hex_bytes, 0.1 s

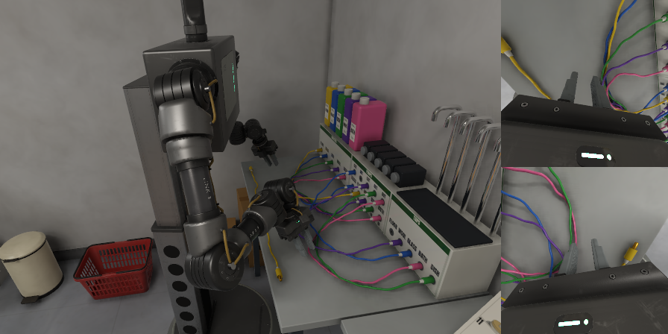R 137 663 705, 38 91 -19, -74 18 -65, 26. L 69 656 1279, 40 90 16, 82 -28 -49, 26. Base. Camera 745, -3 46 89, 100 6 0

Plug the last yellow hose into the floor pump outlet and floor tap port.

7A48C67DC77F81E8FDC328706CA80B85F8476E3C33800800800
